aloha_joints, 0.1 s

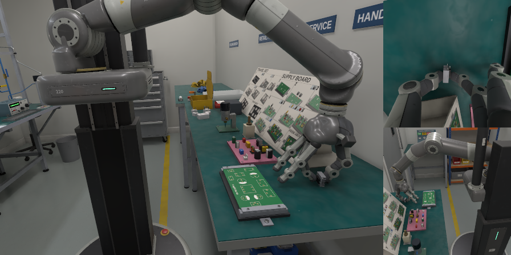R joints -85 70 -23 64 11 61 146, 263 650 827, -1 -4 -100, -24 -97 4, 12, tips 0 -20 175, 30 104 173, 0 16 178, -30 106 171. Torso joints 845. Base. Camera 767 258 1159, -95 8 -31, 10 99 -4
[-1.482, 1.225, -0.399, 1.125, 0.192, 1.072, 2.544, 0.08, 0.000, -0.020, 0.175, 0.030, 0.104, 0.173, 0.000, 0.016, 0.178, -0.030, 0.106, 0.171, 0.845, 0.000, 0.000, 0.000]

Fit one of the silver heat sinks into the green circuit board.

[-1.484, 1.214, -0.402, 1.129, 0.187, 1.081, 2.541, 0.00, 0.000, -0.011, 0.172, 0.030, 0.108, 0.170, 0.000, 0.003, 0.173, -0.030, 0.100, 0.174, 0.845, 0.000, 0.000, 0.000]
